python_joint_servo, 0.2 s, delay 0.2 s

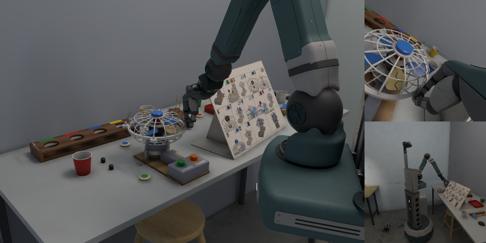R joints 42 18 133 -9 7, 415 -294 134, 6 5 -100, 68 -74 0, 0, tips 15 34 124, 16 56 125, 7 43 66. Torso joints 638. Base. Camera 123 785 580, 26 -89 -37, -96 -29 2
arm.servo_j([0.733, 0.313, 2.326, -0.149, 0.121])
arm.gripper.move(0.000)
arm.move_thumb(0.015, 0.034, 0.124)
arm.move_index(0.016, 0.056, 0.125)
arm.move_middle(0.007, 0.043, 0.066)
torso.move(0.638)
base.move(0.000, 0.000, 0.000)

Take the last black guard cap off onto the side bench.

arm.servo_j([0.732, 0.296, 2.325, -0.130, 0.121])
arm.move_thumb(0.020, 0.072, 0.104)
arm.move_index(0.024, 0.020, 0.103)
arm.move_middle(0.007, 0.045, 0.063)
